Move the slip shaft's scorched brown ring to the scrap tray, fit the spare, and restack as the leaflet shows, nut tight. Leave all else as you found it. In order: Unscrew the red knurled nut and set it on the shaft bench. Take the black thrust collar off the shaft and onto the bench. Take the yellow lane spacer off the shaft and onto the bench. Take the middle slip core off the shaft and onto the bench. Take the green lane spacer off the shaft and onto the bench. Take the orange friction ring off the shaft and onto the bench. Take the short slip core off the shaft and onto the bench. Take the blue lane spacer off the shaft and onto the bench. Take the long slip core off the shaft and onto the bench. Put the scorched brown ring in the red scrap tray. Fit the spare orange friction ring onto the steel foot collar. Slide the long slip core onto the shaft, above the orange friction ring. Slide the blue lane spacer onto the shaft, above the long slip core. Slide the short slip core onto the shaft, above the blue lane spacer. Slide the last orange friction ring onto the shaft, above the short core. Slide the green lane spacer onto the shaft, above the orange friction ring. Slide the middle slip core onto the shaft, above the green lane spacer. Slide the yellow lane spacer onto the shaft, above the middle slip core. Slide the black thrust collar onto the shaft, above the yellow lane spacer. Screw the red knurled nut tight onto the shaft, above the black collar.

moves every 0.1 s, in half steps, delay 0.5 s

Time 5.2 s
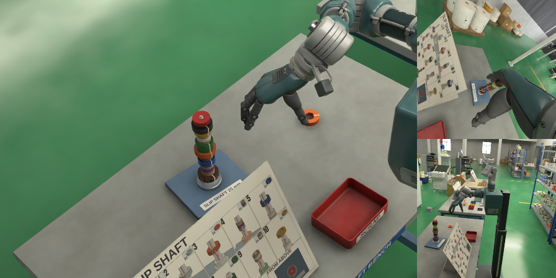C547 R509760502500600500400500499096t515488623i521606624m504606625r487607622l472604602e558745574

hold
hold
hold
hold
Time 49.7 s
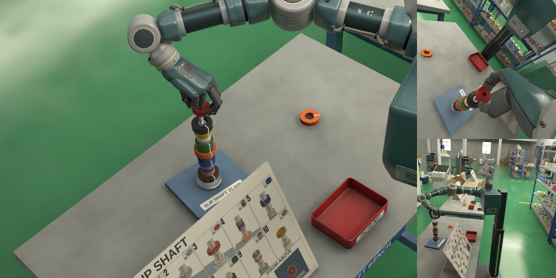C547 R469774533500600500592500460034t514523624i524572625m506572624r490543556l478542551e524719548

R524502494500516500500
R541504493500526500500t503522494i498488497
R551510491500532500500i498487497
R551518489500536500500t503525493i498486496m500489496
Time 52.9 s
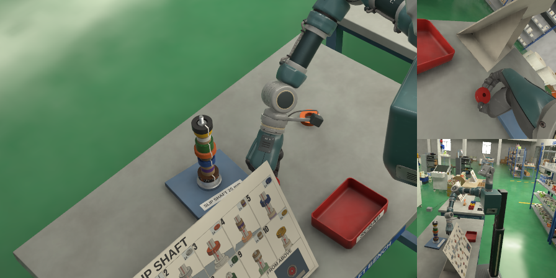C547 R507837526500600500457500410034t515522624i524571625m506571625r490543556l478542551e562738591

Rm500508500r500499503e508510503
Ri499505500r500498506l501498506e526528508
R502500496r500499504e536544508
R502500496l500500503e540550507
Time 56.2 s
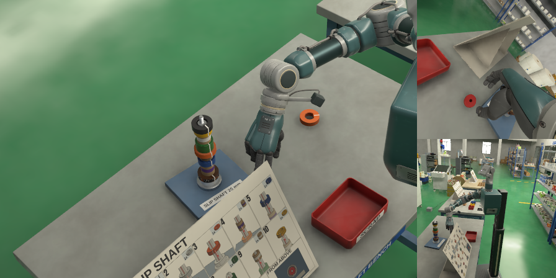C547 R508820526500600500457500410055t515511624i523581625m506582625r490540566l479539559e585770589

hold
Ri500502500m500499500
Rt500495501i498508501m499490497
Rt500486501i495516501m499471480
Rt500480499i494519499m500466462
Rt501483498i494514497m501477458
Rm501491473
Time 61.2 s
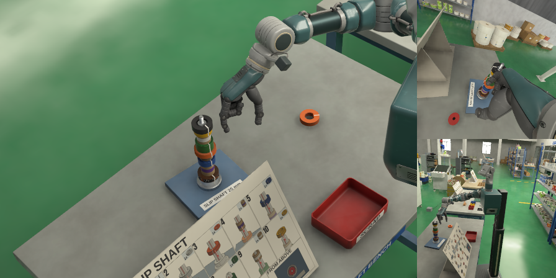C547 R492793537504595470403496475042t515508624i515586625m506544574r490540566l479539560e586762593

R473482520490530501500
R469488522490532501500
R467494518490534501500
R469498510490532501500
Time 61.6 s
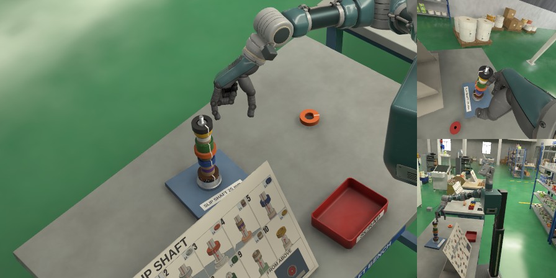C547 R488788540501593463400499496042t515508624i515586625m506544574r490540566l479539560e585761593

R476502498492524501500
R481504489496514502500
R480504475
R478504463
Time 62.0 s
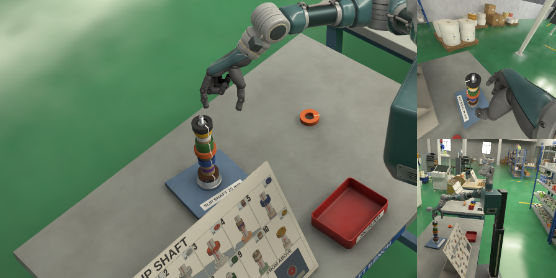C547 R480784545490589456402500522042t515508624i515586625m506544574r490540566l479539560e584761593

R484500471
hold
hold
hold
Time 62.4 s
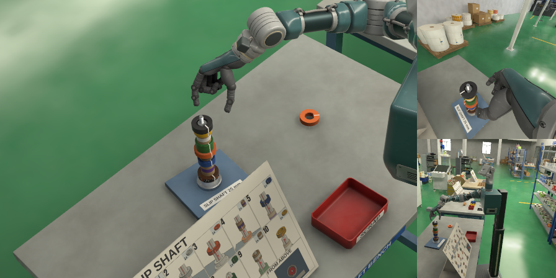C547 R475784545482587453407500536042t515508624i515586625m506544574r490540566l479539560e581764591

R502500496
R500500496500502500500
R497504490
R491508477e486502495
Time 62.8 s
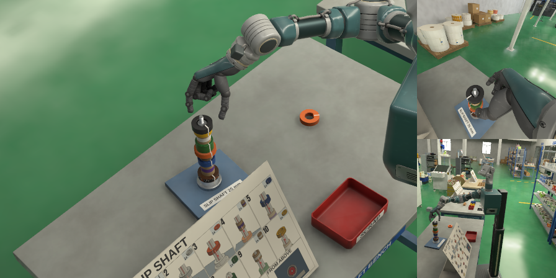C547 R472785540482587453407500536042t515508624i515586625m506544574r490540566l479539560e576765589

R486512469
R486510469
R490508475t500506500i500494500
R497506488t500512500i500488500
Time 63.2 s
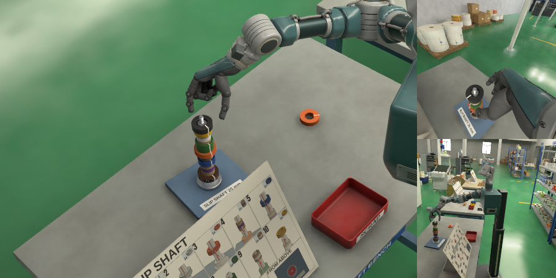C547 R472785540482587453407500537042t515508624i515586625m506544574r490540566l479539560e576765589

R500502494t500512500i500488500
Rt500501500i500499500
Rt500504499i500496499m500500498r500500499l500500499
Rt500511498i501489498m500500497r500500497l500500497
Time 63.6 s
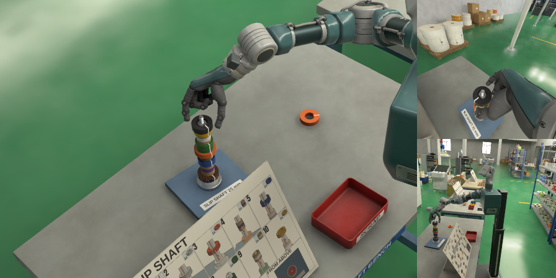C547 R469787535482587453407500537042t515508624i515585625m506544574r490540566l479539560e572767587

Rt501515498i502485498m500500497l501500497
Rm500500497r500500497
Rt501518497i501483497m500500497r500500497l501501498
Rt501519497i501483497m500500497r500500497l500500498
Rm500500497r500500497l500500498
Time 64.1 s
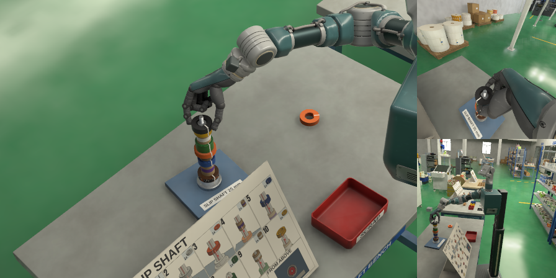C547 R469788534482587453407500537031t515515625i515578625m506544574r490540566l479539560e571767586

Rm500500497r500500497l500500498
hold
Rm500500497r500501498l500501498
hold
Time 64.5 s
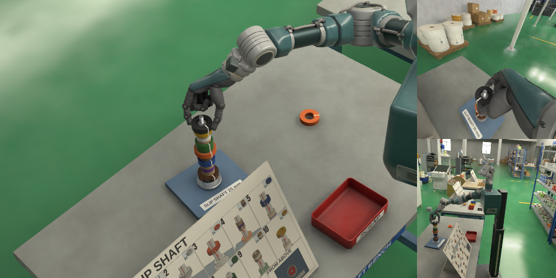C547 R469788534482587453407500537029t515516624i516575625m506544570r490540562l479540556e571767586

R500496496
R500488496m500501498r499501499l500501499
R500476496
R500460498
R500450498r500501499
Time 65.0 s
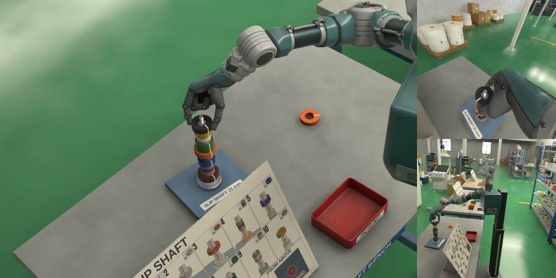C547 R469788534482587453407500537028t515517624i515575625m506544565r490541558l479540553e571767586

R500448496
R502460496
hold
R500494498
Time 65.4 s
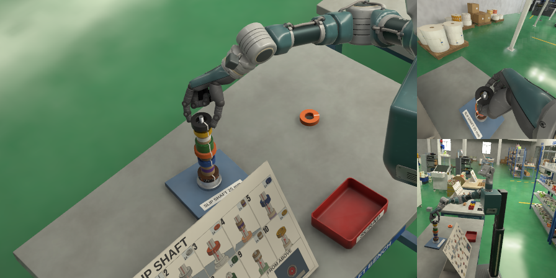C547 R469785534482587453407500537029t515517624i515576625m506545562r490541557l478542552e571766586

hold
hold
R498504528500502500500
R496514560500504500500
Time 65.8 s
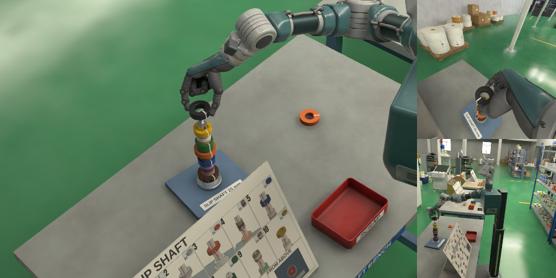C547 R469775534481587453407500537029t515517624i515576625m506545562r490542556l478542551e568762587

R493536582500508500500
R493560582500510500500e537508510
R494582570502510500500
R496594558502510502500
